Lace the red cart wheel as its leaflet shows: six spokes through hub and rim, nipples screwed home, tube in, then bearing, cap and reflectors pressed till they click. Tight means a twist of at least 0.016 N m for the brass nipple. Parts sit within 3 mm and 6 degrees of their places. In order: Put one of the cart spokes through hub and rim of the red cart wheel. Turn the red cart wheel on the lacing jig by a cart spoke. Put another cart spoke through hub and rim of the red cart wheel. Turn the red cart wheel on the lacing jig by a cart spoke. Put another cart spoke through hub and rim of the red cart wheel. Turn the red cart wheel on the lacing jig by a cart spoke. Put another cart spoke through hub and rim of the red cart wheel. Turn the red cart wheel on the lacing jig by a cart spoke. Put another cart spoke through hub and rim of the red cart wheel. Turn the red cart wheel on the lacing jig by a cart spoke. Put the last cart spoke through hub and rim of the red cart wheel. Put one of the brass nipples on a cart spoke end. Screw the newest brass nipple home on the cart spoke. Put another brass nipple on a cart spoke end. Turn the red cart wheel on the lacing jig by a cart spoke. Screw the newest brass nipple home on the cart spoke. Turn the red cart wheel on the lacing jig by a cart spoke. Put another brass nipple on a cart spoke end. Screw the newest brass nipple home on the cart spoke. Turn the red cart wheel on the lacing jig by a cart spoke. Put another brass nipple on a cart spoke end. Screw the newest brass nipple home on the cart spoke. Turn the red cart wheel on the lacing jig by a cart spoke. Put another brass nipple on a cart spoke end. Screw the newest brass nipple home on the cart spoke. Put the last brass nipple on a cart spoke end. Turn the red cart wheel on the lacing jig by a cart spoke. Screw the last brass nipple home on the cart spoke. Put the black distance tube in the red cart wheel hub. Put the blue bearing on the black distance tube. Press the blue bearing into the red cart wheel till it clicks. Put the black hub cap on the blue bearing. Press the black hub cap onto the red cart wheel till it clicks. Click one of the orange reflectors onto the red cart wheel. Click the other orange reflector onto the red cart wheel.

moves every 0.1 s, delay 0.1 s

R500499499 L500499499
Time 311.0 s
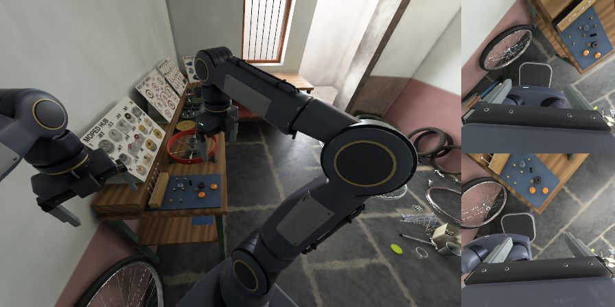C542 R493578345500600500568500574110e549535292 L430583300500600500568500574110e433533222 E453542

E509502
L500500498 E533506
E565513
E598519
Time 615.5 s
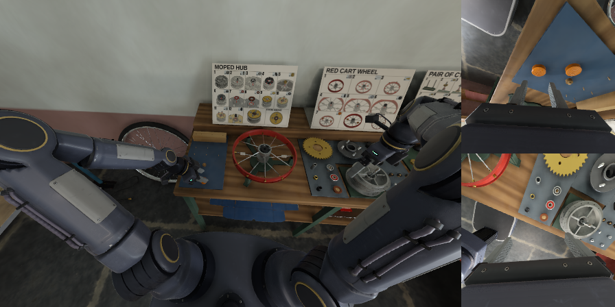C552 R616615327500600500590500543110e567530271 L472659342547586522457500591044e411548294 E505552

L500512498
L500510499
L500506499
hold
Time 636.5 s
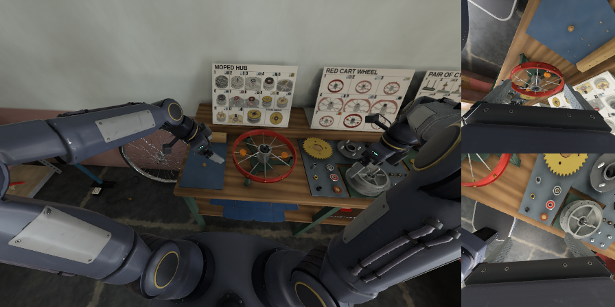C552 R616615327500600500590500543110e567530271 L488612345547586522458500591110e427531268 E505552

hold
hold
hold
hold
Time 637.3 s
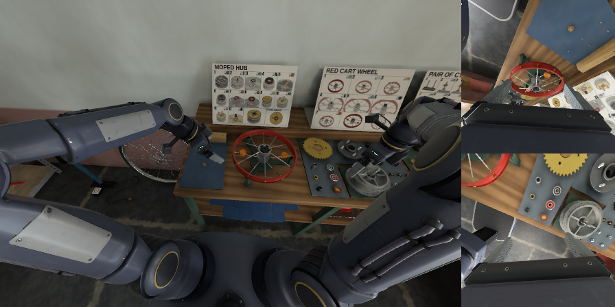C552 R616615327500600500590500543110e567530271 L488612345547586522458500591110e427531268 E505552

hold
hold
hold
hold
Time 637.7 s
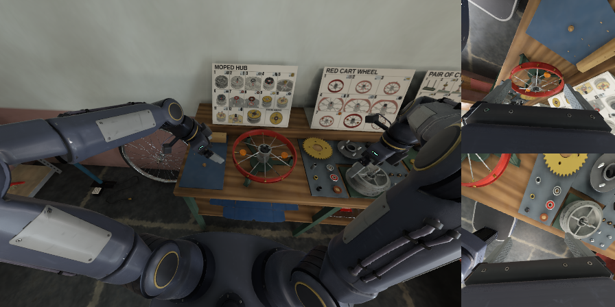C552 R616615327500600500590500543110e567530271 L488612345547586522458500591110e427531268 E505552

done
